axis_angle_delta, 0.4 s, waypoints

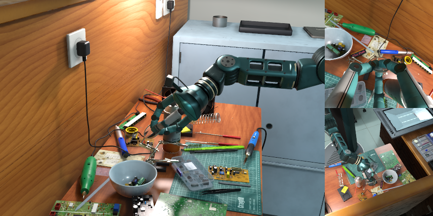R 401 502 106, 43 60 -67, 73 -67 -13, 0, tips 0 -7 151, 5 3 152, -11 6 152. Camera -385 988 563, 77 -49 -40, -53 -85 3

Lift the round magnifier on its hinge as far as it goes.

position: 0.1 1.1 1.0; rotation: -0.99 0.15 0.00 10.6; gripper: 1.3; thumb: 0.0 1.6 -1.1; index: -2.2 -1.3 -1.8; middle: 2.4 -1.4 -1.7
